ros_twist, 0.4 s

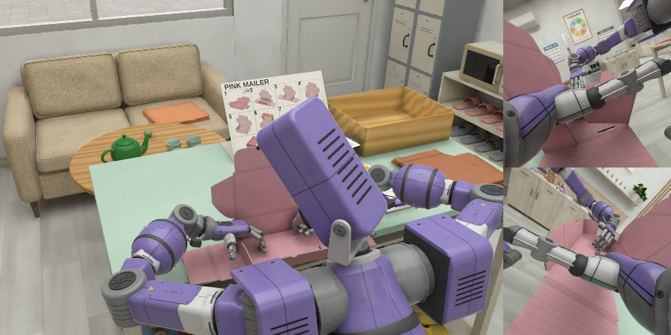R 481 -187 816, 2 19 -98, 11 98 19, 96, tips 122 1 31, 28 145 95, 4 151 104, -17 142 100. L 488 65 827, -23 -41 -88, -5 91 -41, 63, tips 122 -1 31, 21 -80 126, 3 -77 124, -14 -89 128. Base. Camera -485 450 1679, 81 -32 -48, -37 -93 -1

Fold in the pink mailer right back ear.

right_twist: {linear: {x: 0.021, y: 0.026, z: -0.003}, angular: {x: 0.00, y: 0.00, z: 0.00}}
right_gripper: {position: 0.096}
right_thumb: {thumb_x: 0.000, thumb_y: 0.000, thumb_z: 0.000}
right_index: {index_x: -0.001, index_y: -0.002, index_z: 0.002}
right_middle: {middle_x: 0.000, middle_y: -0.003, middle_z: 0.004}
right_ring: {ring_x: -0.001, ring_y: 0.002, ring_z: -0.004}
left_twist: {linear: {x: 0.000, y: 0.000, z: 0.000}, angular: {x: 0.00, y: 0.00, z: 0.00}}
left_gripper: {position: 0.060}
left_thumb: {thumb_x: 0.000, thumb_y: 0.000, thumb_z: 0.000}
left_index: {index_x: 0.000, index_y: 0.000, index_z: 0.000}
left_middle: {middle_x: 0.000, middle_y: 0.000, middle_z: 0.000}
left_ring: {ring_x: 0.000, ring_y: 0.000, ring_z: 0.000}
cmd_vel: {linear: {x: 0.000, y: 0.000}, angular: {z: 0.000}}
